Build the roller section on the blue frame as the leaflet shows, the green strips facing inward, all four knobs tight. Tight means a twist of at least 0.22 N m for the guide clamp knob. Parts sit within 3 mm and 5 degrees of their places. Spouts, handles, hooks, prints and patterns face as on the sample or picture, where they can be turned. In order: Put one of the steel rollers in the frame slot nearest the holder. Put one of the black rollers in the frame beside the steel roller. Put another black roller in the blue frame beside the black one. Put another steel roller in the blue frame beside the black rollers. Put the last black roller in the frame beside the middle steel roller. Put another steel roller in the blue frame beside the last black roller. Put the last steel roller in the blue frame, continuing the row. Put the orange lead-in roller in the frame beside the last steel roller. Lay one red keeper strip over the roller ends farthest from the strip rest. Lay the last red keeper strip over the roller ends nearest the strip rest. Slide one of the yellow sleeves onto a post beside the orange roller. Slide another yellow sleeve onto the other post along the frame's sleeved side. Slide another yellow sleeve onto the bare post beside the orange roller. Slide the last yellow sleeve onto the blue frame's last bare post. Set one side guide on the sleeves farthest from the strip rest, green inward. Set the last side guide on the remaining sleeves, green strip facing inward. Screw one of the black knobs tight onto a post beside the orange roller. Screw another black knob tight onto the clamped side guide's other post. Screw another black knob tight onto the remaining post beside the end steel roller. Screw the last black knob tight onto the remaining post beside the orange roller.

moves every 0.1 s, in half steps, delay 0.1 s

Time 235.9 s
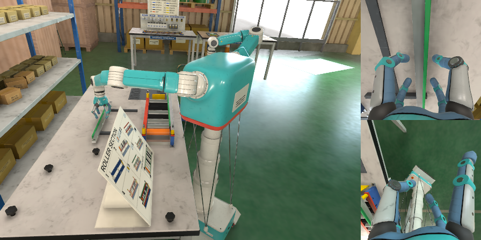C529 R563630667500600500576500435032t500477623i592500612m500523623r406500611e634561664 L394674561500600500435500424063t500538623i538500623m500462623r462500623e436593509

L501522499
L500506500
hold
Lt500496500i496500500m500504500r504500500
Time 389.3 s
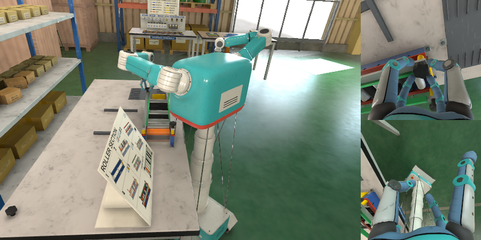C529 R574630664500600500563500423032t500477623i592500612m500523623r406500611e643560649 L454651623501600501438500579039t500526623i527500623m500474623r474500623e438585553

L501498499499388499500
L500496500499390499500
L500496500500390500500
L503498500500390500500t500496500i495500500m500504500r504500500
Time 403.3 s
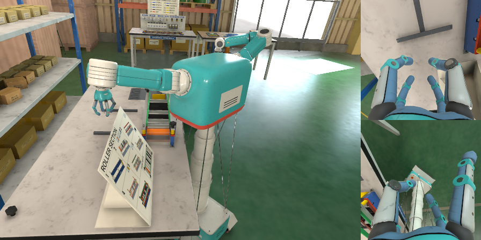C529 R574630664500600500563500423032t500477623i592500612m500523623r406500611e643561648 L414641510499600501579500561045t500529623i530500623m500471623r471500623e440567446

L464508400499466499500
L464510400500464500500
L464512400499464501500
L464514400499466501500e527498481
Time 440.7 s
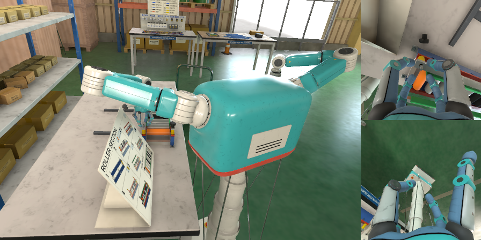C529 R640630563500600500534500406032t500477623i592500612m500523623r406500611e699561525 L463651507501600500402501520035t500524623i524500623m500476623r476500623e433574446

L501498499500490500500t500497499i495500499m500504499r505500499
L499498499500546500500t500492497i488500495m500512495r513500495
L499498499500588500500t500497499i496500499m500503499r504500499
L500498500500608500500t500493497i490500495m500510496r510500495
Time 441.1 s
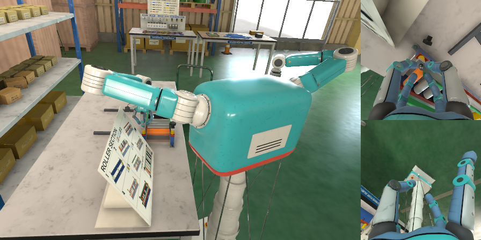C529 R640630563500600500534500406032t500477623i592500612m500523623r406500611e699561525 L463651508501600500400501508023t500518622i518500622m500482622r482500622e433573446

L501498499501610501500t500501501i501500501m500499501r499500501e501498501
L501498499501610501500t500503502i505500502m500496502r495500502
L501496499501610501500
L501496499500612500500
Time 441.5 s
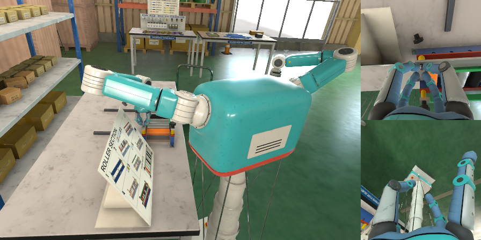C529 R640630563500600500534500406032t500477623i592500612m500523623r406500611e700561525 L463651508501600500436500577016t500516622i514500621m500486621r486500621e433574446

L499498499500612500500m500498501
L500498500501612501500e500498500
L501498499501610501500
L501496499500610500500
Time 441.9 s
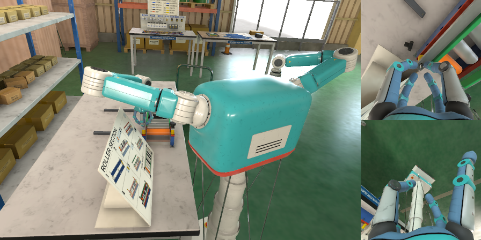C529 R640630563500600500534500406032t500477623i592500612m500523623r406500611e700561525 L463651508501600500512500599023t500518623i518500623m500482623r482500623e433574446

L500498500500612500500
L500498500501610501500
L501498499501610501500e500498500
L500498497500612500500
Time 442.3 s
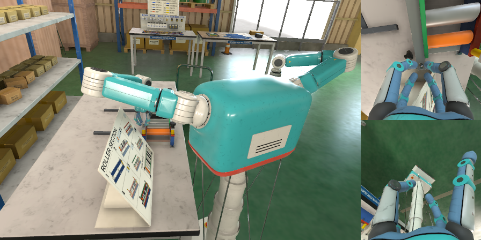C529 R640630563500600500534500406032t500477623i592500612m500523623r406500611e700561525 L463651508500600500580499559023t500518623i518500623m500482623r482500623e433575446

L499496499500612500500
L500498500500610500500
L500498500501610501500e501496501
L501498499501612501500
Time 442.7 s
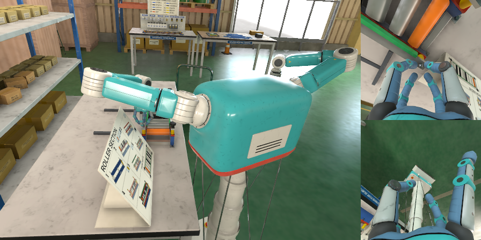C529 R640630563500600500534500406032t500477623i592500612m500523623r406500611e699561525 L463651508501600500598499482023t500518623i518500623m500482623r482500623e433575446

L501496499500612500500
L501498499500610500500
L499498499500604500500
L500498500500566500500
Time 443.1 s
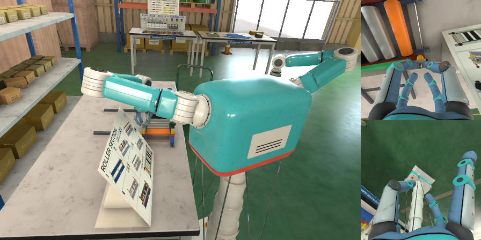C529 R640630563500600500534500406032t500477623i592500612m500523623r406500611e700561525 L463651508501600500554500416023t500518623i518500623m500482623r482500623e433575446

L501498499500524500500
L501498499
hold
Lt500504500i504500500m500496500r495500500
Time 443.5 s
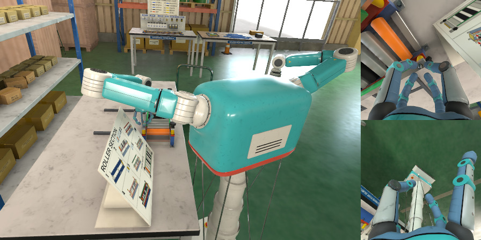C529 R640630563500600500534500406032t500477623i592500612m500523623r406500611e700561525 L463651508501600500527500404023t500518623i518500623m500482623r482500623e433576446

L501498499500498500500t500508500i508500500m500492500r492500500
L501498499500496500500
L501498499500496500500t500505500
L500498500500488500500
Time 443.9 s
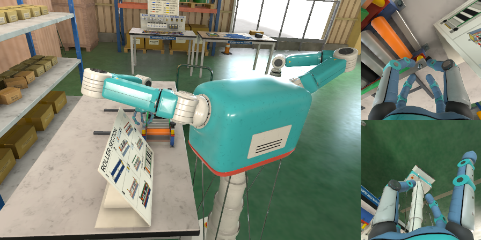C529 R640630563500600500534500406032t500477623i592500612m500523623r406500611e700561525 L463651508501600500529500404037t500525623i525500623m500475623r475500623e433576446

L499498499500452500500
L499498499500412500500e501494501
L501498499500394500500
L501496499500390500500
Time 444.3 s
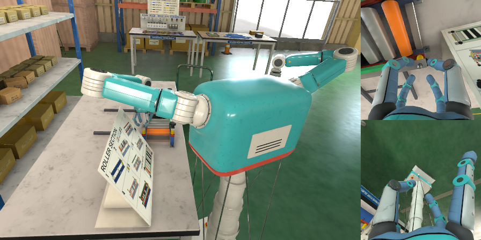C529 R640630563500600500534500406032t500477623i592500612m500523623r406500611e700561525 L463651508501600500560500420039t500527623i526500623m500474623r474500623e433576446

L501498499500390500500
L500498500500388500500e500496500
L501498499499388499500
L500496500499390499500
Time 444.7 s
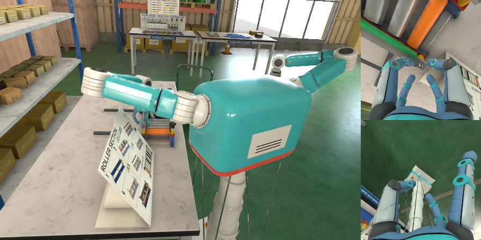C529 R640630563500600500534500406032t500477623i592500612m500523623r406500611e699561525 L463651508500600500600500498039t500527623i526500623m500474623r474500623e433575446

L500498500500390500500
L500498497500388500500e500494497
L500498497500390500500
L501496499500390500500
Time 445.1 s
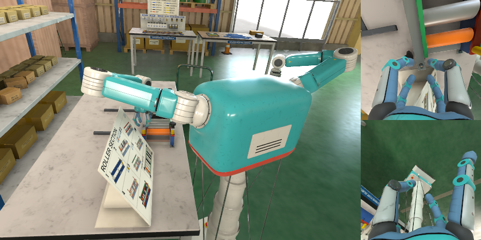C529 R640630563500600500534500406032t500477623i592500612m500523623r406500611e699561525 L463651507501600500570499572039t500527623i526500623m500474623r474500623e433575446

L503498500500390500500
L500498500500390500500e500496500
L500498500500388500500
L500496500500388500500
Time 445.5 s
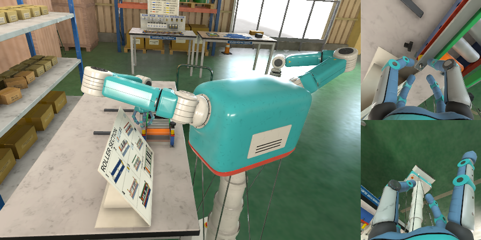C529 R640630563500600500534500406032t500477623i592500612m500523623r406500611e699561525 L463651508500600500496500600039t500527623i526500623m500474623r474500623e433575446

L501498499499390499500
L500498497499390499500e501494501
L501498499500388500500
L500496500500388500500t500495500i497500500m500504500r503500500
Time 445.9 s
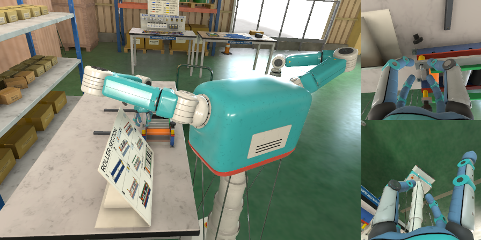C529 R640630563500600500534500406032t500477623i592500612m500523623r406500611e699561525 L463651508501600500424501565039t500527623i526500623m500474623r474500623e433574446

L500498500500390500500i496500500r504500500
L499498499500398500500t500495500m500505500
L501498499500438500500t500495500i496500500m500505500r504500500
L501496499500488500500i496500500m500504500r504500500e501494501
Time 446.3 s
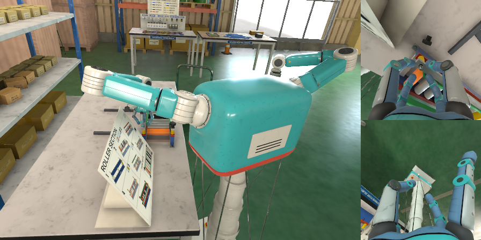C529 R640630563500600500534500406032t500477623i592500612m500523623r406500611e699561525 L463651508500600500400500496030t500522623i523500623m500478623r477500623e433574446

L501498499500546500500t500498499i498500499m500502499r502500499
L501498499500588500500t500493497i490500496m500510496r510500496
L499498499500608500500t500498499i498500499m500503499r502500499
L499496499500612500500t500493498i491500497m500509497r509500497e501498501
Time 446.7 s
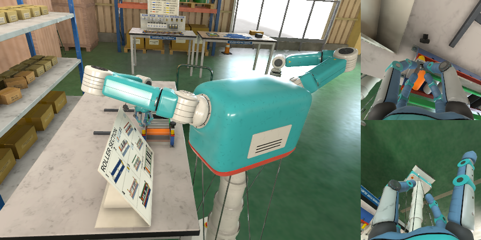C529 R640630563500600500534500406032t500477623i592500612m500523623r406500611e699561525 L463651508501600500406500535018t500516622i517500621m500484621r483500621e433574446

L501498499501612501500t500490495i486500493m500514493r514500493
L501498499501610501500t500504501i503500502m500496502r497500502
L501498499500610500500t500507503i507500504r493500504
L499498499500610500500t500509504
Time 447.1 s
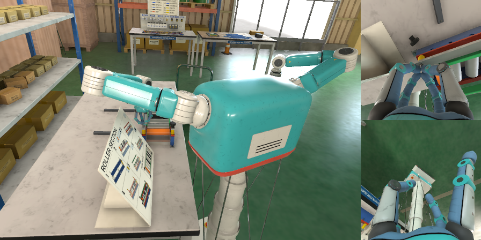C529 R640630563500600500534500406032t500477623i592500612m500523623r406500611e700561525 L463651508500600500462500592009t500512620i511500619m500489620r489500619e433574446

L500498500500612500500e500498500
L500496500501612501500
L501496499501610501500
L501498499500610500500
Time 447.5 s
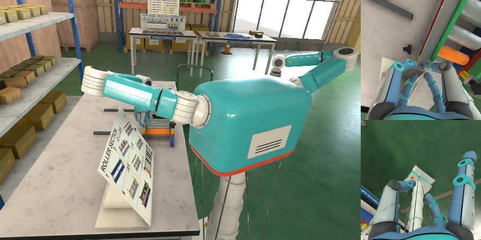C529 R640630563500600500534500406032t500477623i592500612m500523623r406500611e700561525 L463651508500600500541500591023t500519623i518500623m500482623r482500623e433574446

L500498500500612500500
L500498500500612500500e499500499
L500498497500610500500
L501496499500610500500
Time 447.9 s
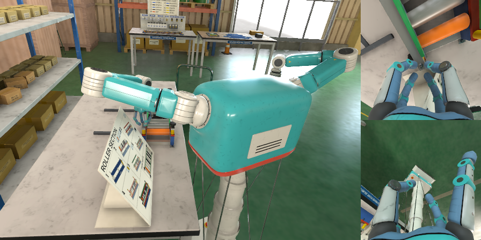C529 R640630563500600500534500406032t500477623i592500612m500523623r406500611e700561525 L463651508501600500595500532023t500519623i518500623m500482623r482500623e433575446

L501498499501610501500e501496501
L500498500501612501500
L500496500500612500500
L499498499500610500500
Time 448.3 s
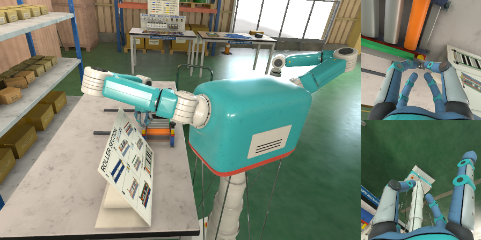C529 R640630563500600500534500406032t500477623i592500612m500523623r406500611e699561525 L463651508500600500593500462023t500519623i518500623m500482623r482500623e433575446

L500498497500610500500
L501498499500604500500
L501498499500566500500
hold
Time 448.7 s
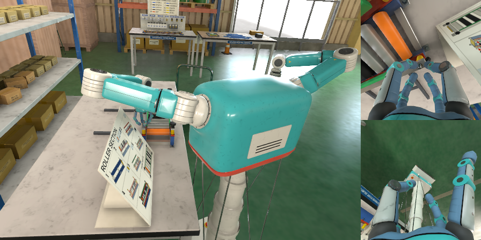C529 R640630563500600500534500406032t500477623i592500612m500523623r406500611e700561525 L463651508501600500532500405023t500519623i518500623m500482623r482500623e433576446

L500496500500504500500
hold
hold
L501498499
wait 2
